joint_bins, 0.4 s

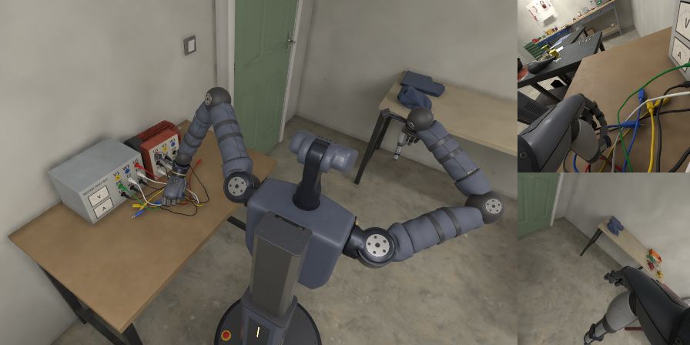R joints 119 47 -78 106 -94 97 -122, 506 -186 397, 0 0 -100, 100 0 0, 96, tips 15 -12 123, 21 106 124, 4 106 125, -13 107 122, -28 104 102. L joints 135 39 119 114 -20 33 -25, 60 588 45, -8 19 -98, 93 37 0, 0, tips 18 -39 107, 20 -51 109, 6 -43 72, -10 -40 64, -21 -39 57. Torso joints 657. Base. Camera -583 -149 1107, 66 32 -68, 49 -87 7

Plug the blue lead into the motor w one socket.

128 128 128 128 128 128 128 255 128 128 128 128 128 128 128 128 128 128 128 128 128 128 128 135 113 126 148 135 129 134 0 128 128 128 128 128 128 128 128 125 128 128 125 129 127 126 128 128 128 128
